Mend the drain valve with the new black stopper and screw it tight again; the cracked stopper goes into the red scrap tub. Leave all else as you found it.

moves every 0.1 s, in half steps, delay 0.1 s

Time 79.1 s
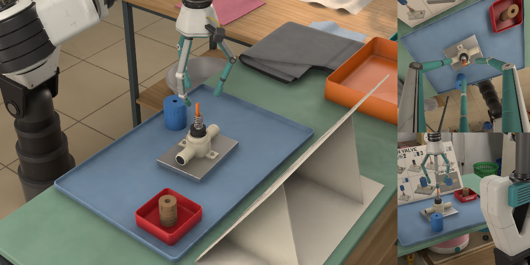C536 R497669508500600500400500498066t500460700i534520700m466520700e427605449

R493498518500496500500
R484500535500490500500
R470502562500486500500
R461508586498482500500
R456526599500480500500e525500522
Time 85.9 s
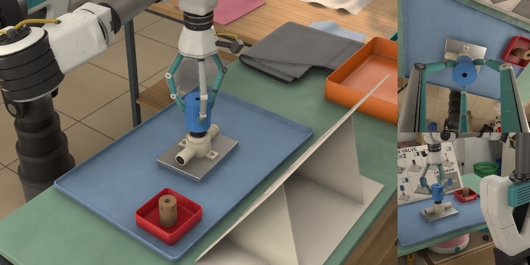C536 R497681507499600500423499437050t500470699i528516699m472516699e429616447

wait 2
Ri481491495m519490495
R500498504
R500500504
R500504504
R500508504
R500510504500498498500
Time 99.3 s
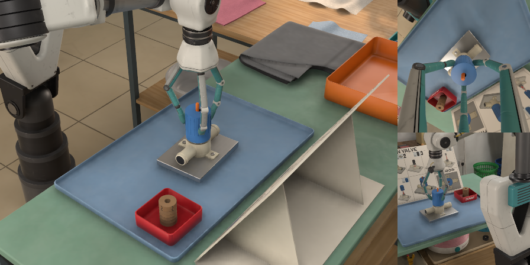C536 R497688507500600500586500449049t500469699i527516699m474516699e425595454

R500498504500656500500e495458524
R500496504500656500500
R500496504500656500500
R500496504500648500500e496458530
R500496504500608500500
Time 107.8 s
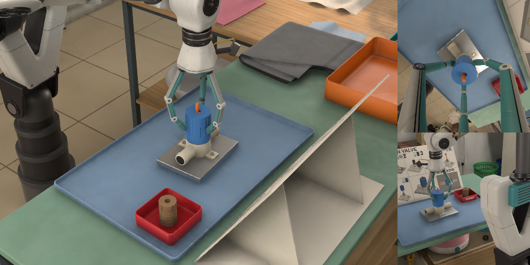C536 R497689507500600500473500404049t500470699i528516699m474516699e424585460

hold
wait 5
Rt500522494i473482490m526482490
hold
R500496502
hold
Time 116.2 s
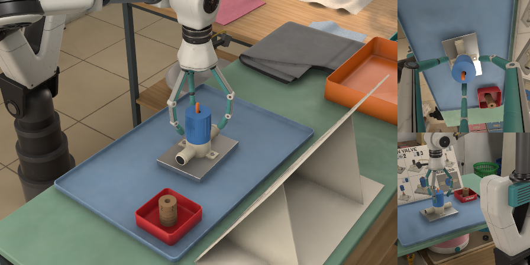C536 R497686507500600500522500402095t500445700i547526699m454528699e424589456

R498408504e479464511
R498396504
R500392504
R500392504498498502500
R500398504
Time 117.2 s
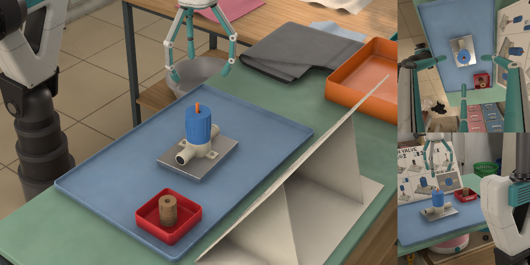C536 R497653507500600500522500403099t500444699i549528699m452528699e418577461

hold
hold
hold
hold
hold
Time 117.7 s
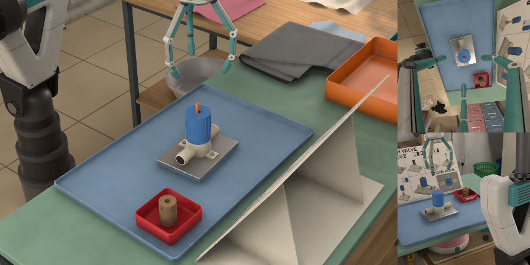C536 R497652507500600500522500403099t500444699i549528699m452528699e418577462

hold
hold
hold
hold
hold
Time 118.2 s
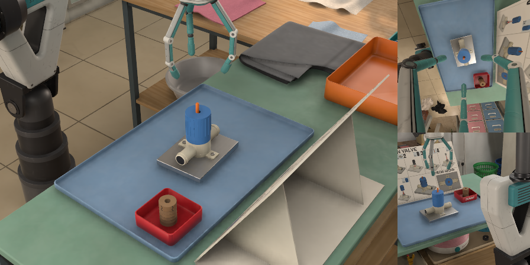C536 R497652507500600500522500403099t500444699i549528699m452528699e418577462

done
